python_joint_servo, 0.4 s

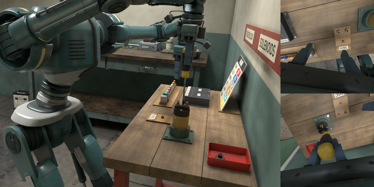R joints 119 -12 -102 57 -56 90 57, 453 121 273, 0 1 -100, -15 99 1, 29. L joints 89 67 -76 117 -84 102 -141, 387 289 183, -1 0 -100, -22 -98 0, 74. Torso joints 408. Base. Camera 705 -766 428, -41 86 -30, 89 45 6
right.servo_j([2.075, -0.201, -1.789, 0.995, -0.985, 1.579, 0.995])
right.gripper.move(0.029)
left.servo_j([1.555, 1.161, -1.322, 2.048, -1.460, 1.789, -2.460])
left.gripper.move(0.074)
torso.move(0.408)
base.move(0.000, 0.000, 0.000)

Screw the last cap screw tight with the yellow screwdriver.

right.servo_j([2.144, -0.213, -1.915, 1.014, -0.850, 1.509, 1.830])
right.gripper.move(0.000)
left.servo_j([1.553, 1.161, -1.324, 2.048, -1.462, 1.786, -2.461])
torso.move(0.409)
